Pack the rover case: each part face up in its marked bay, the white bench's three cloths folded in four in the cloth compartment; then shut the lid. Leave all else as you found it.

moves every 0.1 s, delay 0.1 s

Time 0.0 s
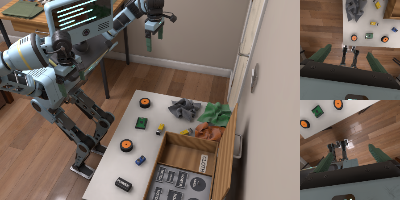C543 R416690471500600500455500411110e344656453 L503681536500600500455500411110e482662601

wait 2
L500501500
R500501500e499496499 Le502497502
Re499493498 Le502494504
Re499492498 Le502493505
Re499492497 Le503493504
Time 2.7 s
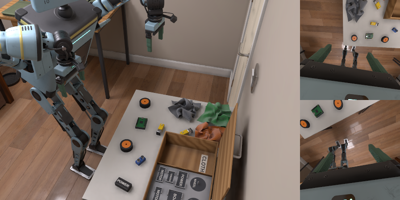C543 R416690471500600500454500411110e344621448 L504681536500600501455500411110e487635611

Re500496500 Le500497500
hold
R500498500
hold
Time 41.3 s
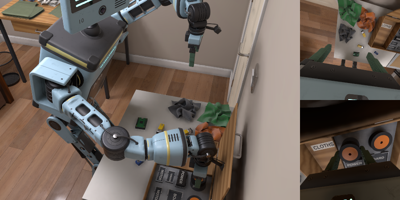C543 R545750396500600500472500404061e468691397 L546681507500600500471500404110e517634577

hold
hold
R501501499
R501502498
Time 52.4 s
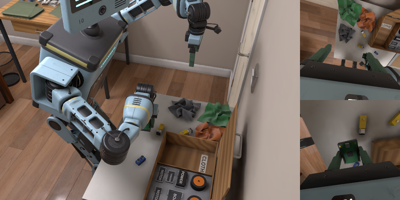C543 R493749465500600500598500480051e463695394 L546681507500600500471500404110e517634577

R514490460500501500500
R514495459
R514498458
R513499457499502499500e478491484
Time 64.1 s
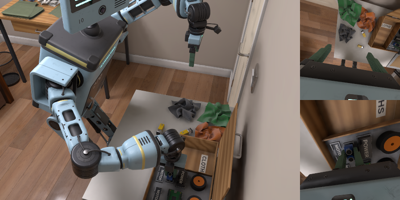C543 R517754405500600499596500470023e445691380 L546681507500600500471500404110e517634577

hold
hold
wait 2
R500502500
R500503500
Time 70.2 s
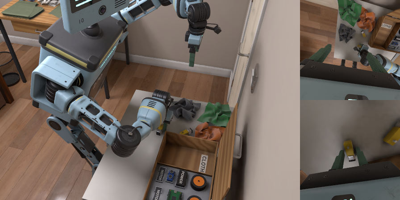C543 R509771481500600500592500461036e473708413 L546681507500600500471500404110e517634577

hold
R500500500
hold
R500500500500500500464
hold
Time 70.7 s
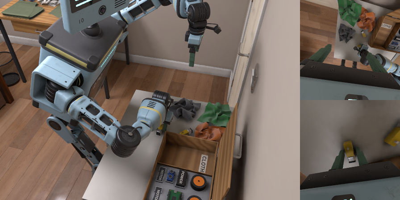C543 R509772481500600500592500461029e473708413 L546681507500600500471500404110e517634577

hold
hold
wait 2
R500495500
R500488500
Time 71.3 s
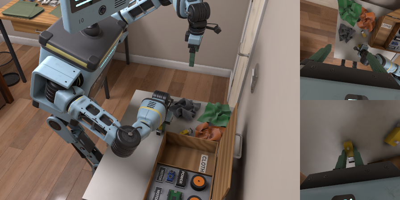C543 R509771481500600500592500461021e473708412 L546681507500600500471500404110e517634577

R500479500
R500471501
R500465501e506481497
R500463499e506479496
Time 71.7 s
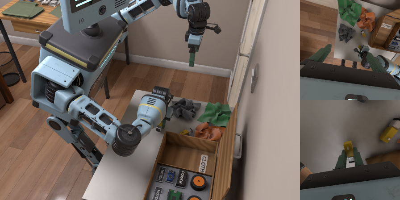C543 R509761481500600500592500461021e475702411 L546681507500600500471500404110e517634577

R500465494
R499471488
R498480478
R498489468500499500500
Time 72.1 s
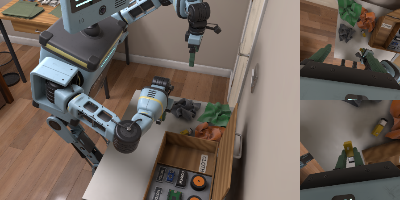C543 R509747477500600500592500461021e474696406 L546681507500600500471500404110e517634577

R498496460500498500500
R498499456
R498500455500499500500
R497500455500498500500
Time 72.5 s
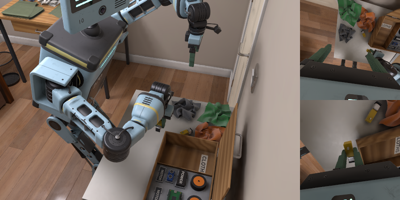C543 R508745459500600500593500463021e463694393 L546681507500600500471500404110e517634577

R497500455e472491475
R498500455499499500500
R498500455499499500500
R497501455500498501500
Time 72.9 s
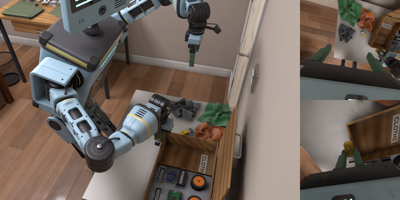C543 R506745439500600500594500465021e450691383 L546681507500600500471500404110e517634577

R497500454
R498500455500499500500
R498500455499499499500
R498500455499499500500
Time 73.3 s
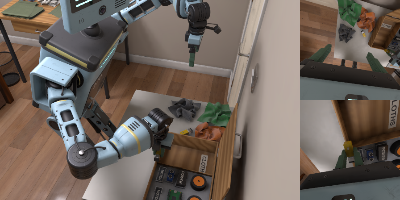C543 R505745419500600500595500467021e438689377 L546681507500600500471500404110e517634577

R497500455500498500500e479492492
R497500455
R498500457499499500500
R498503460499499500500
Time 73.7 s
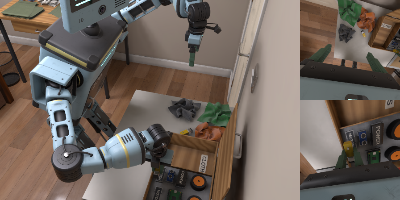C543 R503745399500600500595500470021e430686374 L546681507500600500471500404110e517634577

R498507467
R498511476500499500500
R499515485
R500515492
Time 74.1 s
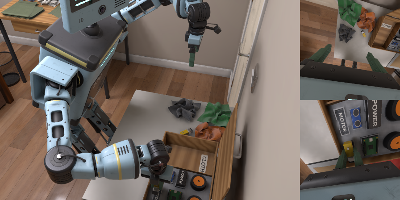C543 R503749386500600500596500471021e427687373 L546681507500600500471500404110e517634577

R500512496
R500507498
R500504499
hold
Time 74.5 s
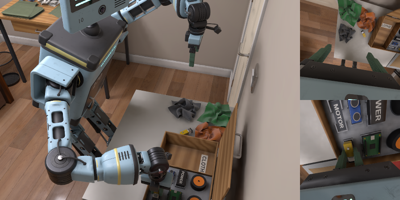C543 R503753384500600500596500471021e427689373 L546681507500600500471500404110e517634577

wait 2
R500500500
R501501500
R501503500
R500503500
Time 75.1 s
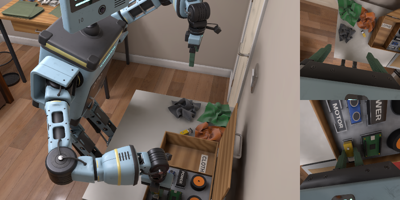C543 R503754384500600500596500471021e427689374 L546681507500600500471500404110e517634577

R500503500
R500503500
R500503500
R499503500
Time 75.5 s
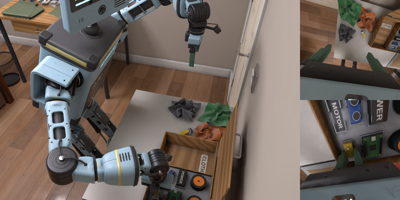C543 R503756384500600500596500471021e427689374 L546681507500600500471500404110e517634577

R499503500
R500503500
R501503500
R500504500
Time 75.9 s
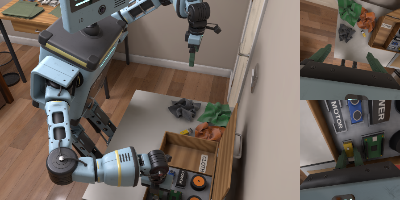C543 R503756384500600500596500471021e427690374 L546681507500600500471500404110e517634577

R500500500
hold
hold
hold
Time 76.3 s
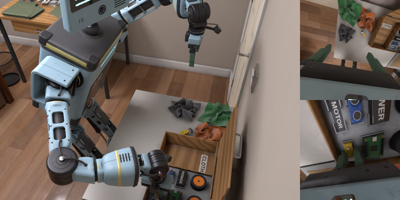C543 R503756384500600500596500471021e427690374 L546681507500600500471500404110e517634577

hold
hold
R500500500500500500510
R500500500500500500506
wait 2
